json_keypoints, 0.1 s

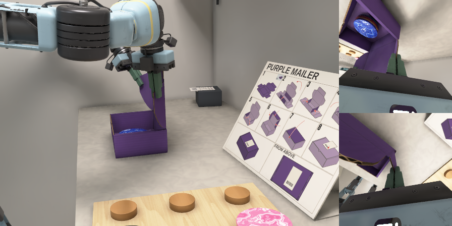R 529 -143 196, 8 7 -99, 67 -74 0, 2. L 565 155 177, 33 -52 -79, 84 54 0, 2. Base. Camera 242 -1061 397, 32 91 -26, 94 -34 -4
{"right": {"points": [519.4, -151.8, 314.9, 521.6, -135.2, 195.6, 536.3, -151.3, 195.6]}, "left": {"points": [524.8, 217.5, 271.8, 574.0, 161.1, 177.4, 555.4, 149.3, 177.4]}, "base": [0.0, 0.0, 0.000]}

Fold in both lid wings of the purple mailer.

{"right": {"points": [518.9, -147.6, 314.9, 524.3, -132.2, 195.6, 535.2, -149.0, 195.6]}, "left": {"points": [514.7, 202.2, 271.7, 570.9, 152.8, 177.3, 555.9, 139.6, 177.4]}, "base": [0.0, 0.1, 0.000]}
